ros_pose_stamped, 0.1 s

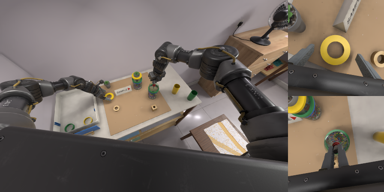R 626 -14 1011, 16 9 -98, 50 -87 0, 11. L 553 399 858, 28 -31 -91, -74 -68 0, 108. Base. Head 7 57. Camera 120 9 1586, 54 6 -84, 12 -99 0
right_pose: {position: {x: 0.6259, y: -0.0138, z: 1.0114}, orientation: {x: -0.962, y: -0.256, z: -0.091, w: 0.025}}
right_gripper: {position: 0.0108}
left_pose: {position: {x: 0.5529, y: 0.3994, z: 0.8576}, orientation: {x: 0.894, y: -0.392, z: 0.197, w: 0.087}}
left_gripper: {position: 0.1085}
base: {forward: 0.0000, left: 0.0000, turn_left: 0.000}
head: {pan: 0.119, tilt: 0.999}

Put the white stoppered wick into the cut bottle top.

right_pose: {position: {x: 0.6270, y: -0.0135, z: 0.9672}, orientation: {x: -0.962, y: -0.256, z: -0.094, w: 0.025}}
right_gripper: {position: 0.0071}
left_pose: {position: {x: 0.5554, y: 0.3969, z: 0.8453}, orientation: {x: 0.894, y: -0.392, z: 0.198, w: 0.087}}
base: {forward: 0.0002, left: 0.0000, turn_left: 0.000}
